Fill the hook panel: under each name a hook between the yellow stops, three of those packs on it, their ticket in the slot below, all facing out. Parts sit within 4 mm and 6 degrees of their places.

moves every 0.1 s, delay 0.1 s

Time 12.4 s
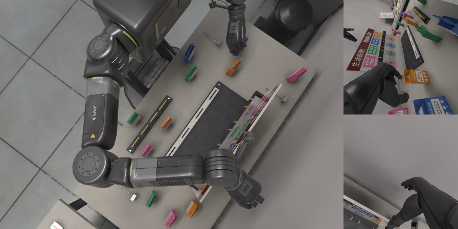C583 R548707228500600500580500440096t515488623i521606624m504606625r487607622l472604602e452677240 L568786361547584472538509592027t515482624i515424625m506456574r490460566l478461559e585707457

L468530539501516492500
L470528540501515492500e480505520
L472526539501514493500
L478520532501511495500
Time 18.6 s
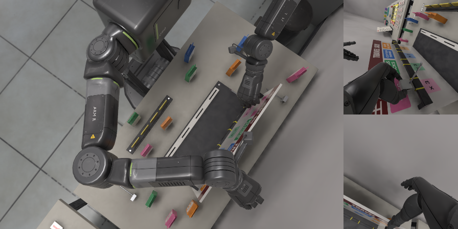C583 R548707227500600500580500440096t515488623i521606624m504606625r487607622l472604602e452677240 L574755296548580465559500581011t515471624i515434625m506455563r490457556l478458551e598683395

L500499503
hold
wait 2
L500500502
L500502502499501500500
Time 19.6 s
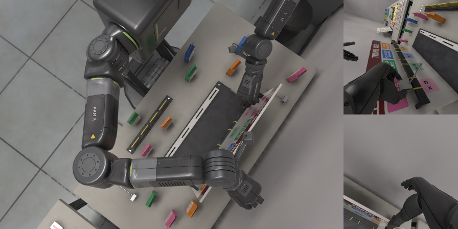C583 R548707228500600500580500440096t515488623i521606624m504606625r487607622l472604602e452677240 L574757296548580463560501580011t515471624i515434625m506455563r490457556l478458551e599685396

L500504502
L500505502
L500505501
L500505501
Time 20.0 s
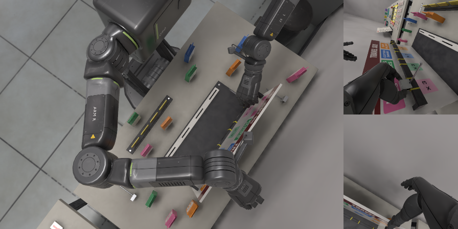C583 R548707228500600500580500440096t515488623i521606624m504606625r487607622l472604602e452677240 L574759297548580463560501580011t515471624i515434625m506455563r490457556l478458551e599688396

L500504501
L499505501t500486496
L499505501
L500504502
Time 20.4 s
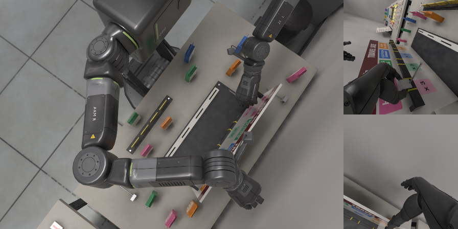C583 R548707228500600500580500440096t515488623i521606624m504606625r487607622l472604602e452677240 L574762296548580463560502580011t515471624i515435625m506455563r490457556l478458551e599690396

L500499502
hold
hold
hold
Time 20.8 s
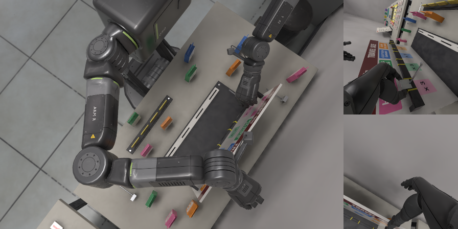C583 R548707227500600500580500440096t515488623i521606624m504606625r487607622l472604602e452677240 L574762296548580463560502580011t514471624i515434625m506455563r490457556l478458551e599690396

hold
hold
Lt500492498i501508498
Lt500499500i500501500
Lt500501500i500499500
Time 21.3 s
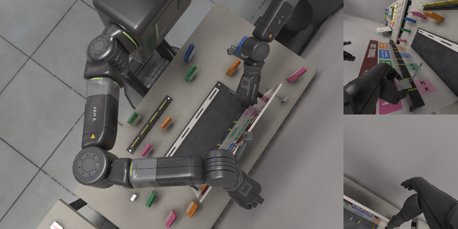C583 R548707228500600500580500440096t515488623i521606624m504606625r487607622l472604602e452677240 L574762296548580463560502580011t514471624i515434625m506455563r490457556l478458551e599690396

Lt500501500i500498500
Lt500502500i500498500
hold
Li500499500
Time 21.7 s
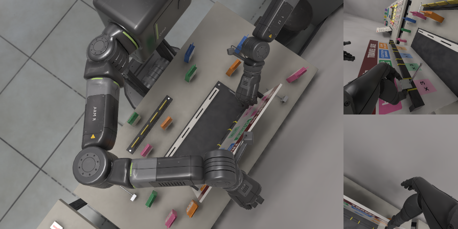C583 R548707227500600500580500440096t515488623i521606624m504606625r487607622l472604602e452677240 L574762296548580463560501580015t514474624i515432625m506455563r490457556l478458551e599690396

hold
Lt500504500i500497500m500500501r500501501l500500501
Li500497500m500501505r500502504
Lm500502507r500501503l501502505
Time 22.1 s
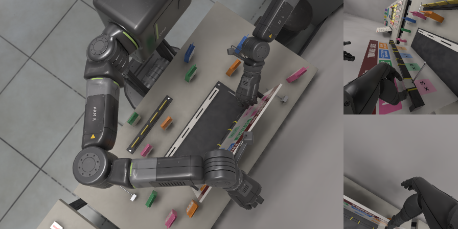C583 R548707228500600500580500440096t515488623i521606624m504606625r487607622l472604602e452677240 L574762296548580463560501580018t514475624i515430625m506455563r490457556l478458551e599690396

Lt501502500m500501507r500501507l500501503
L499495504t501505500i500496500m500500506l501502505
L495484509l501501504
L496480519r500500502l501501504
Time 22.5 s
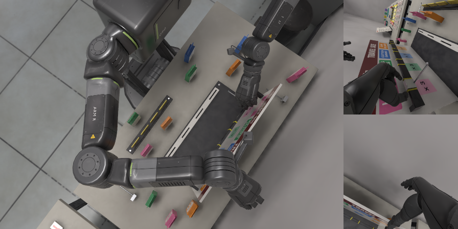C583 R548707227500600500580500440096t515488623i521606624m504606625r487607622l472604602e452677240 L573761297548580463560501580023t515479624i515427625m506457571r490459563l478460556e599690396

L504490534m500500501r500500502
L515505546500499499500m500500501
L521516550
L524523545499499498500
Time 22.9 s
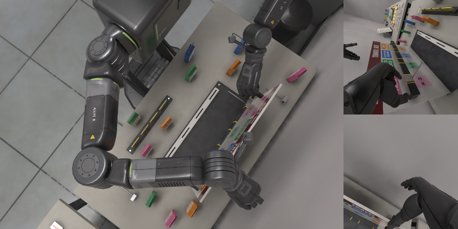C583 R548707227500600500580500440096t515488623i521606624m504606625r487607622l472604602e452677240 L575757308548579463559501580027t515483624i515424625m506457574r490459566l479461559e600687409

L528531536499498498500
L533536523500498498500
L538537507
L540536495500499499500
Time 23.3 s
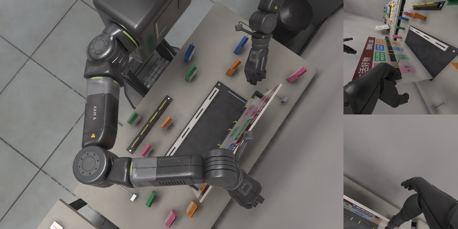C583 R548707228500600500580500440096t515488623i521606624m504606625r487607622l472604602e452677240 L587769323551578463558501582028t515483624i515424625m506457574r490459566l479461560e599696426

L542536489
L541536488
L541535489499500499500
L541535489
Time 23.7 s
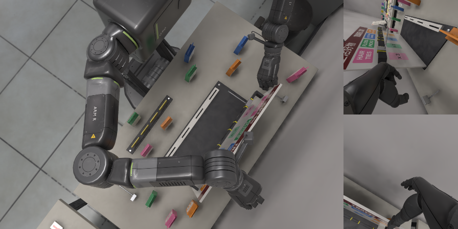C583 R548707228500600500580500440096t515488623i521606624m504606625r487607622l472604602e452677240 L604785320552578464557500582028t515483624i515424625m506457574r490459566l479461560e599703421

L540533489500499499500
L536529490500499499500
L527522493
L516513496
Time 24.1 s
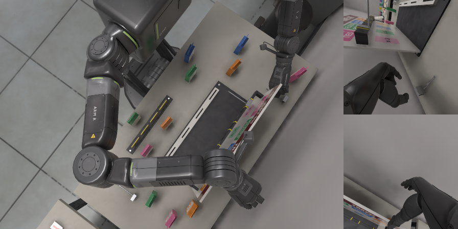C583 R548707228500600500580500440096t515488623i521606624m504606625r487607622l472604602e452677240 L620799315553577464557500582028t515483624i515424625m506457574r490459566l479461560e599711410

L507505499
hold
hold
hold
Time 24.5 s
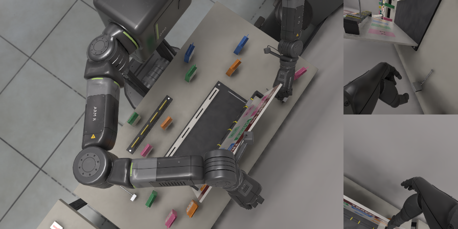C583 R548707228500600500580500440096t515488623i521606624m504606625r487607622l472604602e452677240 L625803314553577464556500583028t515483624i515424625m506457574r490459566l479461560e599714407

L504510498
L509521495
L511527493
L511525493t500497500i500502500
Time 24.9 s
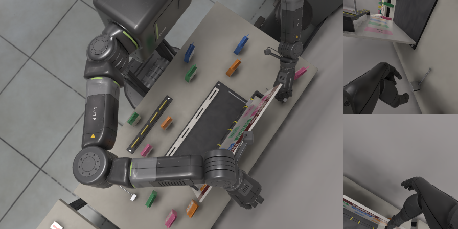C583 R548707228500600500580500440096t515488623i521606624m504606625r487607622l472604602e452677240 L626807313553577464556500583028t515483624i515424625m506457574r490459566l479461560e598717404

L508520495t500492500i500508500
L505513497t500488500i500512500
L502505499t500499500i500503500
Lt500495499i501505499m500500499r500500499l500500499
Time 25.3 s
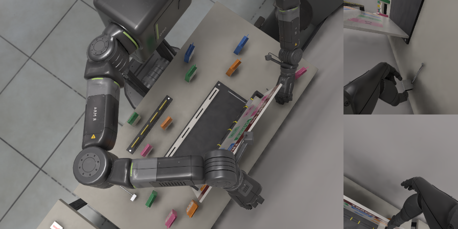C583 R548707228500600500580500440096t515488623i521606624m504606625r487607622l472604602e452677240 L630816310553577464556500583018t515476624i515430625m506457574r490459566l479461560e595725397

Lt501490498i502510498m500500497r500500497l500500498
Lt501484496i502515496l501500497
Lm500500497r500500497
Lt501486496i502514496m500500497r500500497l501499497
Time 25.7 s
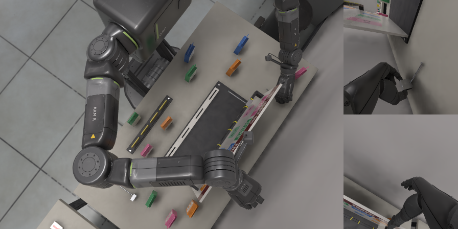C583 R548707228500600500580500440096t515488623i521606624m504606625r487607622l472604602e452677240 L630816310553577464556500583013t515473624i516434625m507457572r490459563l479461558e594725397

Lm500500497
L499492501t501486497m500500497r500500497l500500498
L498481502m500500497l500500498
L490469505m500500497r500499497l500499498
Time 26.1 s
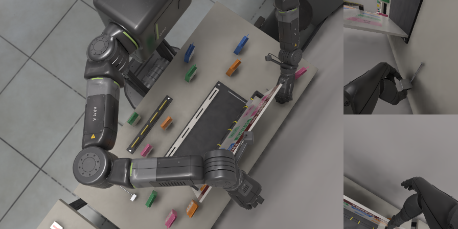C583 R548707228500600500580500440096t515488623i521606624m504606625r487607622l472604602e452677240 L630815310553577464556500583011t515472623i516435625m507457568r490459560l479460555e595725397

L477464511500501500500
L466462516m500500497r500499498l500499498
L461462518
L460462518
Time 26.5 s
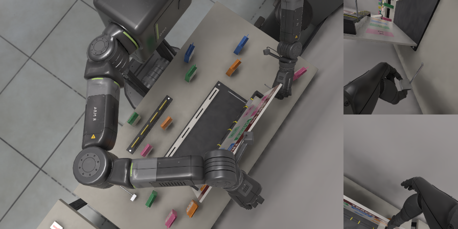C583 R548707228500600500580500440096t515488623i521606624m504606625r487607622l472604602e452677240 L623802314553577464557500582011t515472624i516435625m507456565r490458558l479459552e599714408

L460463517500500501500m500499499r500499499l500499499
L460463517
L459463517501501501500
L458463513501501501500e499476515
